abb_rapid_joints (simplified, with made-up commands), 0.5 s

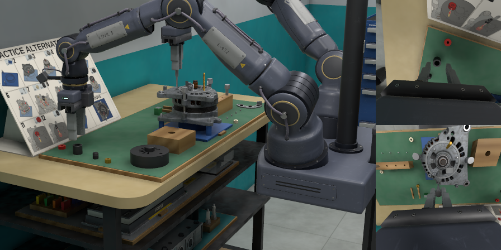R joints -5 46 46 73 -45 90 -130, 490 -11 195, -1 0 -100, -6 100 0, 15. L joints 3 46 -16 62 -9 68 1, 590 348 67, 0 0 -100, 20 -98 0, 38. Torso joints 498. Base. Camera -387 1596 547, 44 -85 -28, -89 -46 1
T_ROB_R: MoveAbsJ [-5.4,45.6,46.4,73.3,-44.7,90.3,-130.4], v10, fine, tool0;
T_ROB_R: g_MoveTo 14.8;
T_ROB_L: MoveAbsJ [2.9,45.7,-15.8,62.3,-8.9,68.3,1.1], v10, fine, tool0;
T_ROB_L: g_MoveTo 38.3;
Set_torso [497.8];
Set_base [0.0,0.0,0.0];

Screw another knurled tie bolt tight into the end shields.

T_ROB_R: MoveAbsJ [-5.1,45.9,46.1,74.2,-45.0,89.2,-130.1], v20, fine, tool0;
T_ROB_R: g_MoveTo 0.0;
